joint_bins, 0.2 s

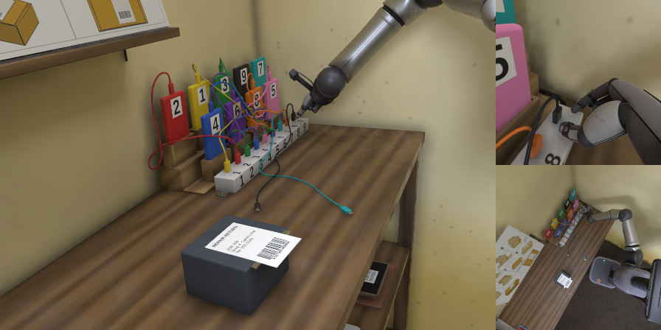R joints 120 61 15 89 38 56 -3, 516 -527 58, 62 -21 -76, -24 -97 7, 11, tips 14 24 104, 13 56 105, 6 38 53, -8 36 47. Torso joints 758. Base. Camera 333 708 419, 25 -89 -38, -97 -24 -8

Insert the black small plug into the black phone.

169 151 109 161 117 150 116 38 127 127 129 128 128 128 128 128 131 128 127 132 128 128 128 128
